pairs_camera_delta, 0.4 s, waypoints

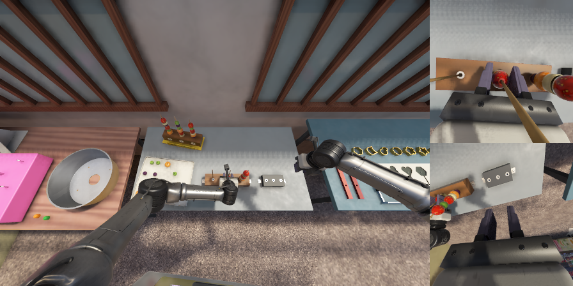R 381 110 638, 0 43 90, 99 9 -4, 24. L 75 195 831, 5 -23 97, 100 8 -4, 32. Base. Head 6 64. Camera 940, 0 -43 -90

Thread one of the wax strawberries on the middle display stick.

R: position x=+0 y=+0 z=+0 rotation rx=+0.3 ry=+0.1 rz=+0.3 | L: position x=+0 y=+2 z=+4 rotation rx=-0.2 ry=+0.2 rz=-0.2 grip=-3 | base forward=+0 left=+0 turn_left=+0.0 | head pan=+0.1 tilt=+0.0
